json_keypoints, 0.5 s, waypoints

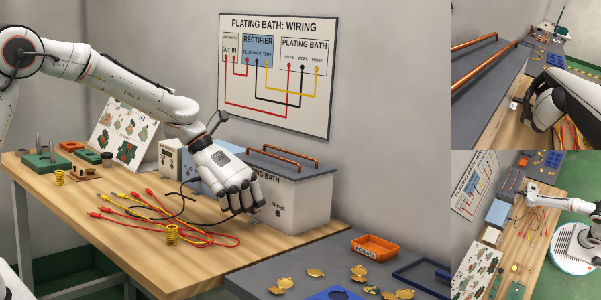R 674 -160 835, 35 0 -94, -1 -100 -1, 0, tips 22 56 153, 28 76 157, 9 64 89, -15 61 80, -31 59 73. Base. Camera -133 -1063 1323, 61 75 -26, 78 -63 2
{"arm": {"points": [632.5, -160.4, 947.6, 674.4, -150.1, 835.2, 674.3, -170.0, 835.1], "thumb": [21.9, 56.4, 153.5], "index": [27.7, 76.3, 156.8], "middle": [9.4, 63.7, 89.5], "ring": [-14.5, 60.8, 79.8], "little": [-30.9, 59.1, 72.7]}, "base": [0.0, 0.0, 0.000]}

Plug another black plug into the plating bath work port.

{"arm": {"points": [649.5, -159.5, 950.7, 692.1, -148.9, 838.6, 692.2, -168.9, 838.5], "thumb": [27.0, 76.4, 142.6], "index": [30.6, 56.6, 144.3], "middle": [9.4, 63.6, 90.6], "ring": [-14.5, 60.9, 80.2], "little": [-30.9, 59.1, 73.7]}, "base": [0.3, 0.0, 0.000]}
